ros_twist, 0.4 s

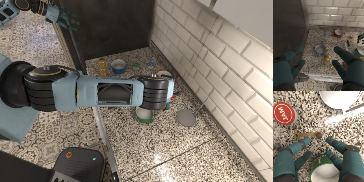R 368 -611 65, 2 -10 -99, -98 -18 -1, 34, tips 19 -25 131, 19 25 131, -19 25 131, -19 -25 131. L 585 -63 412, 46 -67 -58, -82 -57 0, 67, tips 19 42 131, 19 -42 131, -19 -42 131, -19 42 131. Base. Camera -126 -471 813, 61 4 -79, 13 -99 5

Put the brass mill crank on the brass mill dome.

right_twist: {linear: {x: -0.005, y: -0.005, z: -0.079}, angular: {x: -0.02, y: 0.01, z: 0.06}}
right_gripper: {position: 0.034}
right_thumb: {thumb_x: 0.000, thumb_y: 0.000, thumb_z: 0.000}
right_index: {index_x: 0.000, index_y: 0.000, index_z: 0.000}
right_middle: {middle_x: 0.000, middle_y: 0.000, middle_z: 0.000}
right_ring: {ring_x: 0.000, ring_y: 0.000, ring_z: 0.000}
left_twist: {linear: {x: 0.000, y: 0.000, z: 0.000}, angular: {x: 0.00, y: 0.00, z: 0.00}}
left_gripper: {position: 0.068}
left_thumb: {thumb_x: 0.000, thumb_y: 0.000, thumb_z: 0.000}
left_index: {index_x: 0.000, index_y: 0.000, index_z: 0.000}
left_middle: {middle_x: 0.000, middle_y: 0.000, middle_z: 0.000}
left_ring: {ring_x: 0.000, ring_y: 0.000, ring_z: 0.000}
cmd_vel: {linear: {x: 0.000, y: 0.000}, angular: {z: 0.000}}
